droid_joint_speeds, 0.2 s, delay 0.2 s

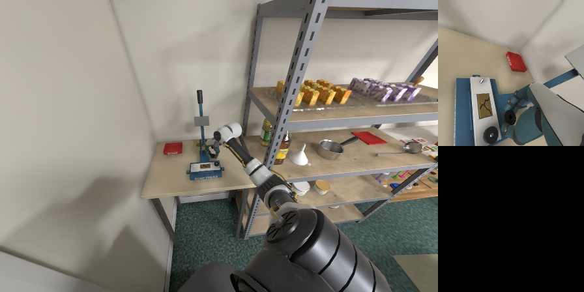R joints 24 43 86 51 -74 -15, 527 -467 96, 0 1 -100, 98 22 0, 21, tips 13 28 124, 24 62 125, 6 65 126, -10 43 56, -22 42 50. Torso joints 393. Base. Head -44 38. Camera 60 -65 658, 56 -54 -63, -69 -72 1

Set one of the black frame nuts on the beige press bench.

[0.47, -0.32, -1.06, -0.84, 0.52, 0.50, 0.94, 0.000, 0.000, 0.000, 0.000, 0.000, 0.000, 0.000, 0.000, 0.000, 0.000, 0.000, 0.000, 0.000, 0.000, 0.000, 0.000, 0.000, 0.000, 0.00, 0.00, 0.00]
